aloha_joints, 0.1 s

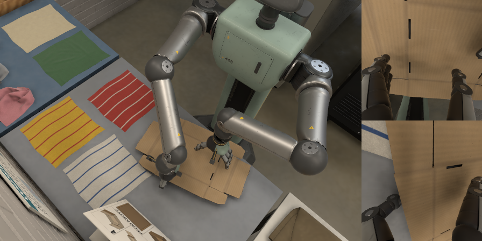R joints 95 -5 -125 62 -68 32 -35, 542 -3 13, -22 -5 -97, -95 -22 23, 115, tips 0 -32 129, 23 101 131, 0 101 130, -23 101 131. L joints 100 25 -114 128 -69 -5 -66, 372 96 51, 1 0 -100, 24 -97 0, 126, tips 0 76 145, 23 -74 147, 0 -74 147, -23 -74 147. Torso joints 706. Base. Camera 917 223 1202, -44 -25 -86, -61 78 8
[1.752, 0.428, -1.989, 2.229, -1.207, -0.085, -1.150, 1.00, 0.000, 0.076, 0.145, 0.023, -0.074, 0.147, 0.000, -0.074, 0.147, -0.023, -0.074, 0.147, 1.662, -0.096, -2.187, 1.075, -1.182, 0.556, -0.614, 0.91, 0.000, -0.032, 0.129, 0.023, 0.101, 0.131, 0.000, 0.101, 0.130, -0.023, 0.101, 0.131, 0.706, 0.000, 0.000, 0.000]

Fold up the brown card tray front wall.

[1.750, 0.439, -1.993, 2.185, -1.202, -0.075, -1.202, 1.00, 0.000, 0.076, 0.145, 0.023, -0.074, 0.147, 0.000, -0.074, 0.147, -0.023, -0.074, 0.146, 1.663, -0.095, -2.187, 1.076, -1.182, 0.555, -0.614, 0.91, 0.000, -0.031, 0.129, 0.023, 0.103, 0.128, 0.000, 0.100, 0.131, -0.023, 0.103, 0.128, 0.706, 0.000, 0.000, 0.000]
